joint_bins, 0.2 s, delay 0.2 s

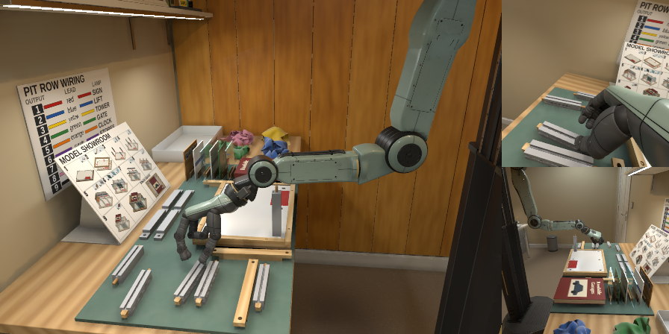R joints -15 3 87 8 -41 23, 621 205 70, 13 42 -90, 99 -9 10, 25, tips 19 35 149, 30 78 150, 8 78 150, -13 48 80. Torso joints 843. Base. Camera 329 914 581, 19 -92 -36, -98 -19 -3

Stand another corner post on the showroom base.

128 129 123 129 132 126 54 128 128 128 128 128 128 128 128 128 128 128 128 128 128 128 128
